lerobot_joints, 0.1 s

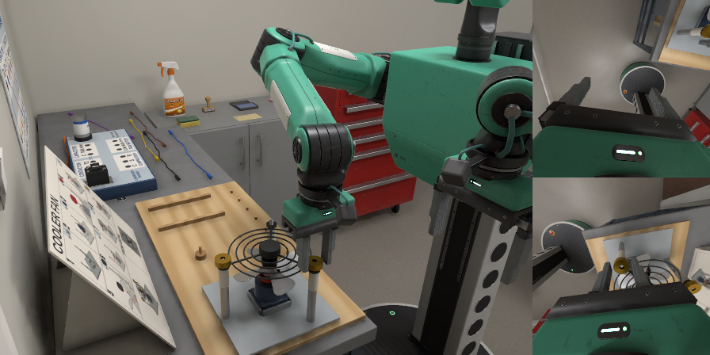R joints 107 -7 -107 73 -68 78 165, 563 170 159, 0 0 -100, 100 1 0, 37. L joints 111 73 -89 123 107 -104 52, 436 356 264, 0 0 -100, 0 -100 0, 110. Torso joints 620. Base. Camera 903 650 605, -41 -80 -44, -89 45 1
{"right_j1.pos": 107.0, "right_j2.pos": -7.3, "right_j3.pos": -106.5, "right_j4.pos": 72.9, "right_j5.pos": -68.0, "right_j6.pos": 77.8, "right_j7.pos": 164.9, "right_grip.pos": 34, "left_j1.pos": 111.1, "left_j2.pos": 72.7, "left_j3.pos": -89.2, "left_j4.pos": 123.1, "left_j5.pos": 107.0, "left_j6.pos": -103.9, "left_j7.pos": 52.4, "left_grip.pos": 100, "t1.pos": 619.9, "forward.pos": 0.0, "left.pos": 0.0, "turn_left.pos": 0.0}

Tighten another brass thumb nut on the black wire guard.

{"right_j1.pos": 106.8, "right_j2.pos": -7.3, "right_j3.pos": -106.4, "right_j4.pos": 72.6, "right_j5.pos": -67.8, "right_j6.pos": 78.1, "right_j7.pos": 164.6, "right_grip.pos": 35, "left_j1.pos": 111.1, "left_j2.pos": 72.7, "left_j3.pos": -89.2, "left_j4.pos": 123.0, "left_j5.pos": 107.0, "left_j6.pos": -103.8, "left_j7.pos": 52.4, "left_grip.pos": 100, "t1.pos": 619.9, "forward.pos": 0.1, "left.pos": 0.0, "turn_left.pos": 0.0}
